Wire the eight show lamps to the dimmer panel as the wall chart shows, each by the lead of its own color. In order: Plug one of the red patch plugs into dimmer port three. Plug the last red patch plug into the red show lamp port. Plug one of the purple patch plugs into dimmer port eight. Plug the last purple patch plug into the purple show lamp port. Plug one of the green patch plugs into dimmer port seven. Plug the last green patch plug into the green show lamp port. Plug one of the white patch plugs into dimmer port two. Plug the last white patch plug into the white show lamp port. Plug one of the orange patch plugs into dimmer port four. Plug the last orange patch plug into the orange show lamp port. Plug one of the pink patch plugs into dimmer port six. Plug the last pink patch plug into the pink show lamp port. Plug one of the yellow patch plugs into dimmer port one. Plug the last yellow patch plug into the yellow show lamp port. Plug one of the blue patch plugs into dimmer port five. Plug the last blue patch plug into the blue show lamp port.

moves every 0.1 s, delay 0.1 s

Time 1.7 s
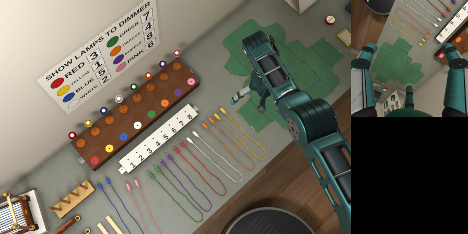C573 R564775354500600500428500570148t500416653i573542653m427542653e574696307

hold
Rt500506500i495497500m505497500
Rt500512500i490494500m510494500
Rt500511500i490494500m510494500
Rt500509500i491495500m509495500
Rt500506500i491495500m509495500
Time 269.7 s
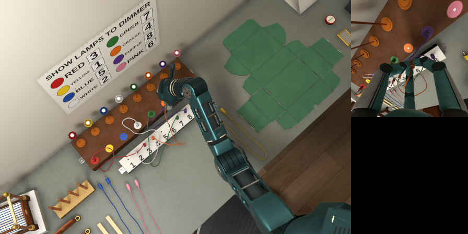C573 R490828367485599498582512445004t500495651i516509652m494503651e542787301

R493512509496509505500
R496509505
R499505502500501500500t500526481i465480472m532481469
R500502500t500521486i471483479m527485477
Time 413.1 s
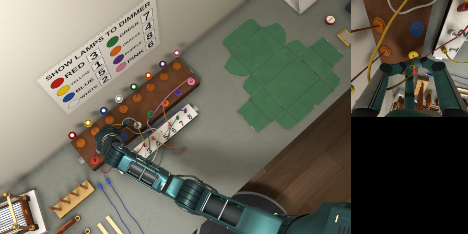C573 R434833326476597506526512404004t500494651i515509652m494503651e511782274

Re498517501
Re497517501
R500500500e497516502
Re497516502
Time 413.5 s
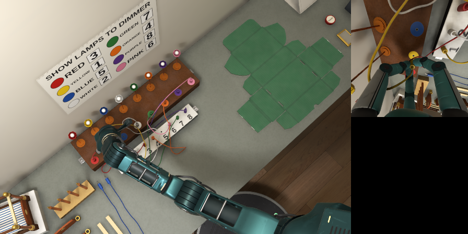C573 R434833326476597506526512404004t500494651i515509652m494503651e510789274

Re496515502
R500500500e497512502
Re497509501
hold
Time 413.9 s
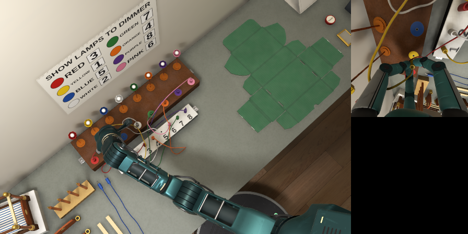C573 R434833326476597506526512404004t500494651i515509652m494503651e509795275

R500501500e499503501
hold
hold
hold
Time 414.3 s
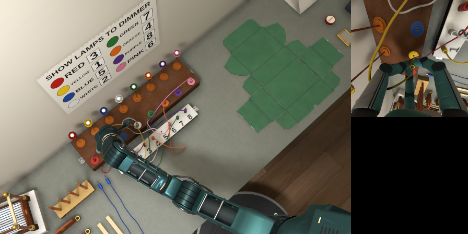C573 R434833326476597506526512404004t500494651i515509652m494503651e509797275

hold
R497502501499499493500
R495503502497499486500
R494501502497500485500t500521486i472484480m527484477
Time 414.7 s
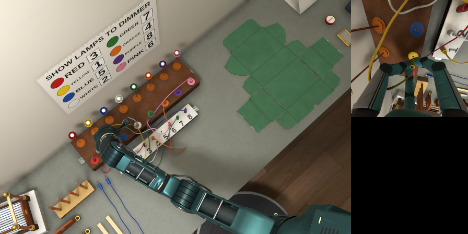C573 R434834326482598505527510404004t500494651i515509652m494503651e508794276

R497501500498500491500t500524483i468482475m530482472
Rt500526480i465480471m533481468
Rt500524483i468482475m531482472
Rt500520487i473484481m526485478
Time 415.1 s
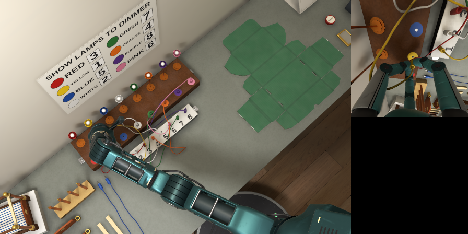C573 R433834326493600502528504404003t500495650i515509651m494503651e501781278

hold
hold
hold
hold
R503497506501500501500
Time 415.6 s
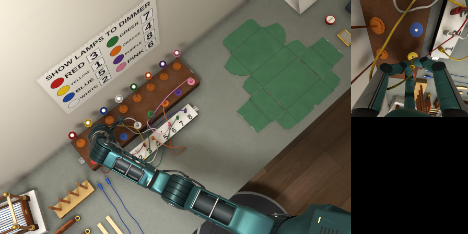C573 R433834326493600502528504404004t500494651i515509652m494503651e501782278

R505495511502500502500
R506494513
R505496510
R503502506
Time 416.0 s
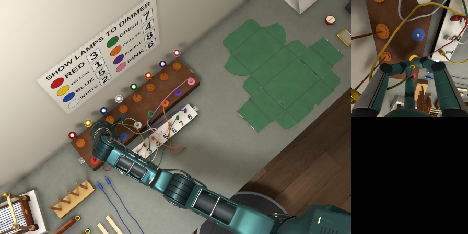C573 R434832329491600504528506404004t500494651i515509652m494503651e502783279

R501508502
R500511500
R500510499
R497507494
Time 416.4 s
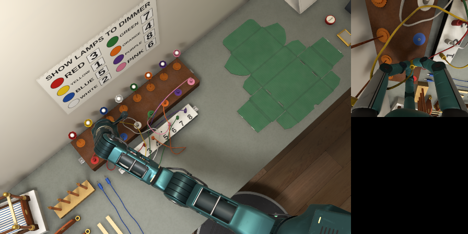C573 R435835331491600504528506404004t500494651i515509652m494503651e503783280

R495504488
R491501482
R490500479
R489499478
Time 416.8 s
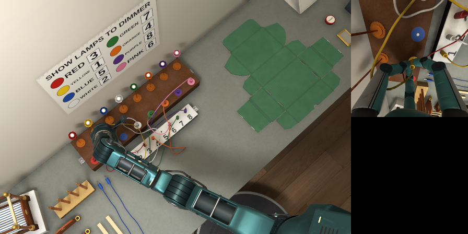C573 R433837327491600504528506404004t500494651i515509652m494503651e502784278

R491499481
R494499488
R498498496
R502494505
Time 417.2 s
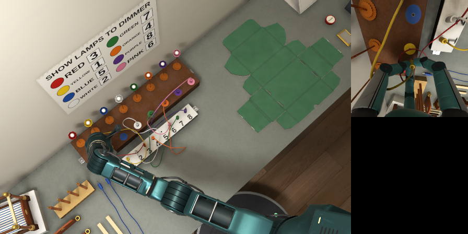C573 R429836319491600504528506404004t500494651i515509652m494503651e500784273

R506492511
R508493516
R509497517
R506499513
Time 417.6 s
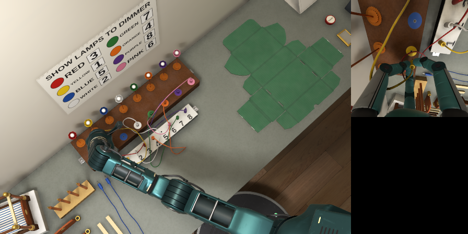C573 R431834323491600504528506404004t500494651i515509652m494503651e501784275

hold
hold
hold
hold
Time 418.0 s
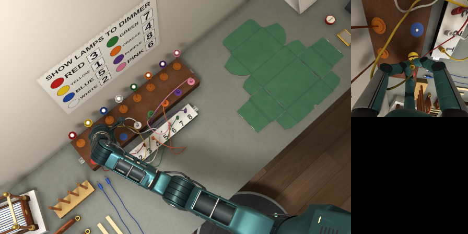C573 R433834326491600504528506404004t500494651i515509652m494503651e502784277

hold
R500500500
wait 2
R497498494
R494496488
R493494486
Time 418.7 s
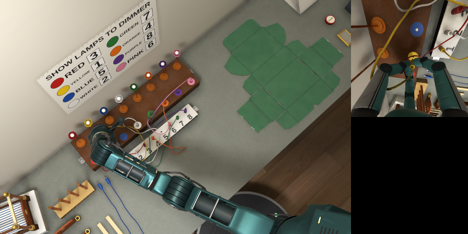C573 R432834325491600504528506404004t500494651i515509652m494503651e501784277

R494496489
R497502495
R499508498
R500511500
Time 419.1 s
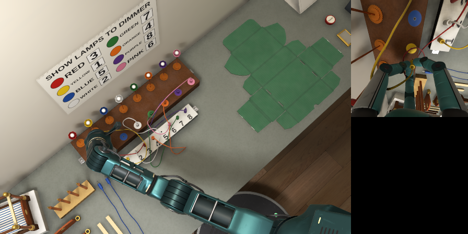C573 R430832321491600504528506404004t500494651i515509652m494503651e500783275

R501510501
R503506505
R507503511
R510501517
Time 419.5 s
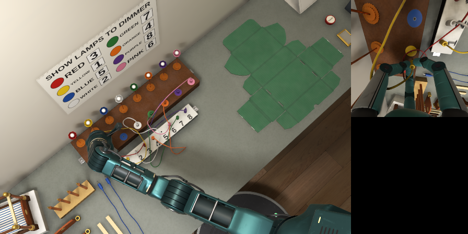C573 R430836322491600504528506404004t500494651i515509652m494503651e500784275

R513500520
R512500520
R511500519
R507499512
